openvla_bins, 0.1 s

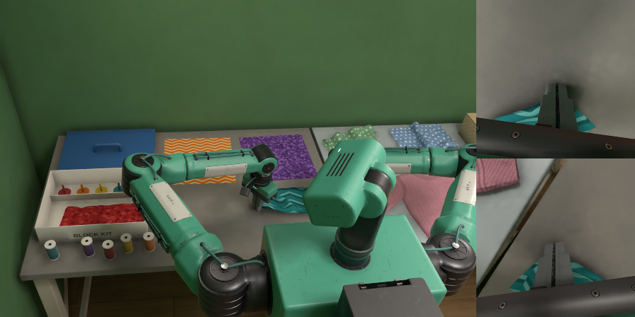R 296 167 1534, -5 75 66, -61 50 -62, 2. L 63 158 1525, -5 75 66, -72 -49 50, 2. Base. Camera 1136, 5 -75 -66

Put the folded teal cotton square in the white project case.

128 122 125 128 120 121 6 129 122 125 127 137 136 9 128 128 128
